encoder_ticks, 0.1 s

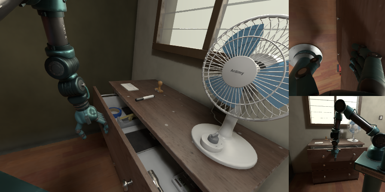R joints -17 47 130 16 -6 62, 481 50 76, 22 -21 -95, 68 -67 30, 82, tips 0 -53 145, 35 47 147, 12 47 148, -12 47 148, -35 47 147. Camera 25 -274 513, 90 20 -39, 26 -96 12
1852,2588,3525,2225,1985,2758,82,0,-53,145,35,47,147,12,47,148,-12,47,148,-35,47,147

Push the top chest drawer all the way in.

1911,2595,3470,2235,2004,2690,95,0,-53,144,35,61,144,12,61,145,-12,61,145,-35,62,144
